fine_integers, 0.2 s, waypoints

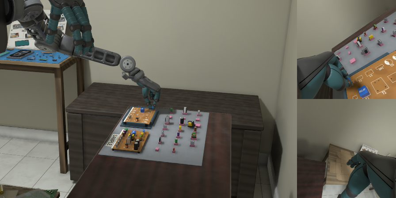R 632 -71 507, 0 0 -100, 100 0 0, 96, tips 15 -12 123, 21 106 124, 4 106 125, -13 107 122. L 227 747 32, 6 2 -100, -86 -51 -7, 0, tips 16 -39 124, 16 -54 126, 6 -45 63, -10 -43 56. Base. Camera 1262 -611 682, -58 74 -34, 78 62 2
63248,-7063,50659,-22207,-22213,-7,9600,1498,-1202,12307,2110,10564,12424,396,10632,12533,-1253,10667,12163,22741,74726,3198,-26842,15283,-651,0,1592,-3937,12410,1629,-5363,12610,637,-4491,6300,-996,-4349,5572,0,0,0

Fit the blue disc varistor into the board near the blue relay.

63236,-7114,50628,-22206,-22220,3,9600,1492,-1200,12307,2112,10562,12425,393,10631,12533,-1256,10666,12164,22477,74295,2898,-26865,15303,-622,0,1890,-5138,12007,1862,-3998,12112,638,-4496,6297,-995,-4357,5574,6,-6,-2
